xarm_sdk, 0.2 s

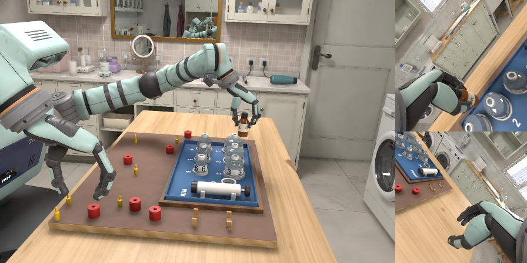R 524 -330 188, 0 0 -100, 97 26 0, 35, tips 13 16 104, 18 63 105, 3 63 105. L 729 195 143, 0 0 -100, -100 4 0, 21, tips 12 -22 105, 18 -56 105, 3 -56 105. Base. Camera 751 -708 425, -16 93 -33, 98 18 4
right.set_servo_cartesian([523.7, -330.5, 188.4, -179.9, 0.1, 104.8])
right.set_gripper_position(370)
right.move_thumb(12.6, 15.5, 104.4)
right.move_index(17.7, 63.1, 105.1)
right.move_middle(2.9, 63.4, 105.4)
left.set_servo_cartesian([728.7, 194.7, 142.5, 179.9, 0.0, -92.3])
left.set_gripper_position(226)
left.move_thumb(12.4, -22.1, 104.5)
left.move_index(18.4, -56.2, 105.1)
left.move_middle(3.4, -56.2, 104.7)
base.move(0.0, 0.0, 0.0)

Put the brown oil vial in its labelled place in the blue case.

right.set_servo_cartesian([523.5, -330.6, 188.5, -179.9, 0.0, 104.9])
right.set_gripper_position(369)
right.move_thumb(12.7, 15.3, 104.4)
right.move_index(17.6, 62.5, 105.1)
right.move_middle(2.9, 63.4, 105.3)
left.set_servo_cartesian([722.9, 144.0, 147.0, 179.8, 0.1, -93.3])
left.set_gripper_position(68)
left.move_thumb(13.7, -35.8, 101.1)
left.move_index(17.1, -47.7, 103.1)
left.move_middle(3.6, -52.4, 103.3)
base.move(0.2, 0.0, 0.0)
